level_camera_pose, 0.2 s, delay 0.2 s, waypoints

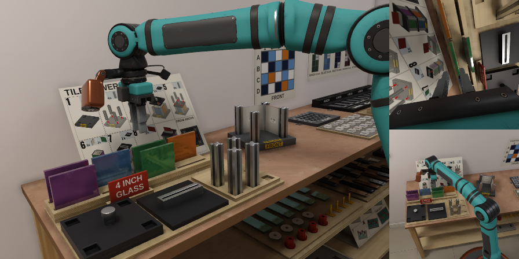R -160 212 814, 1 100 0, 59 0 -81, 26. Base. Camera 371, -1 27 96, 100 5 0
R460553453501600500559500419026 B500500500

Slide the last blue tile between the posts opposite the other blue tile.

R444558438500600500561500421026
